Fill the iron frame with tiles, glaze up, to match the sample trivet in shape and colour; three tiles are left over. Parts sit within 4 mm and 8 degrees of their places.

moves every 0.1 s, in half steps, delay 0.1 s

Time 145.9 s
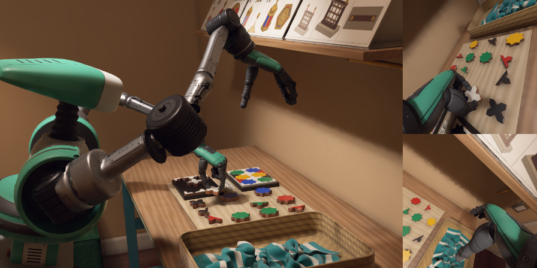C513 R536561598500600499598500522096t515488623i521606624m504606625r487607622l472604602e484557525 L502641673499600501410499543014t515474624i515433625m506456566r490458559l479459553e404563710

L534498408498496498500t500490498i501510498m500500499r500500499l500499500
L535498410500496498500t501490498i502511497m500500497r500499498l500499498e571454445
L535498412500496498500t501490498r500499497e568472449
L535498410500496498500t501491498i501509498m500499498l500499498e564490458
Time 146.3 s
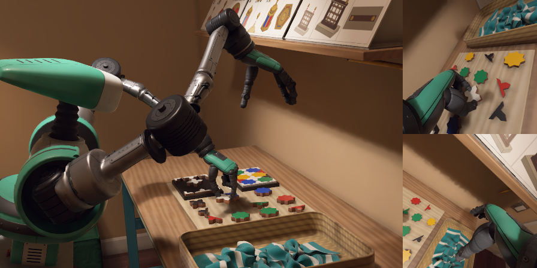C513 R536561598500600499598500522096t515488623i521606624m504606625r487607622l472604602e484557525 L508641655500600500409499541013t515473624i515434625m506456566r490458559l478459553e421551699

L535498410500496498500m500499498e561506467
L535498412500496498500e560516471
L535498414t501491498r499499499e561532479
L533502421500498498500t501493499i501507499e557552492
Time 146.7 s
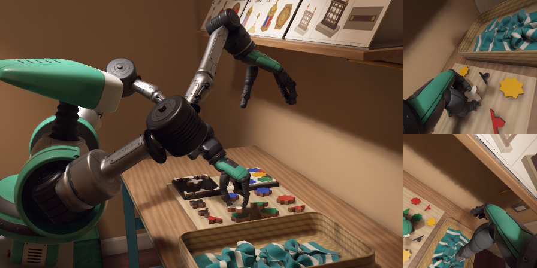C513 R536561598500600499598500522096t515488623i521606624m504606625r487607622l472604602e484557525 L517642633500600500408499539013t515473624i515434625m506455563r490457557l478458551e435552691

L528508430500496498500t501494499i501506499e553570501
L521516447t500496499i500505499m500500501r500501501l501501501e544578506
L516518467t500497500i500503499m500501503r500501502l501501502e532568507
L507512484t500498500m500501504r500501503e517542505
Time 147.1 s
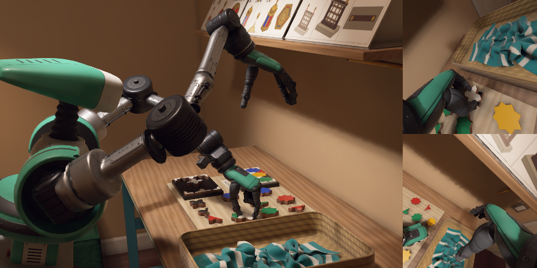C513 R536561598500600499598500522096t515488623i521606624m504606625r487607622l472604602e484557525 L523644619500600500407500537014t515473624i515434626m507455564r490457557l478459552e447565690

L501504494i501502500m500501504r500501503l500501503
Lt500498500m500500504r500501503
Lt500499500i500501500m500500503r500501503l501501503
Lm500500503r500501503
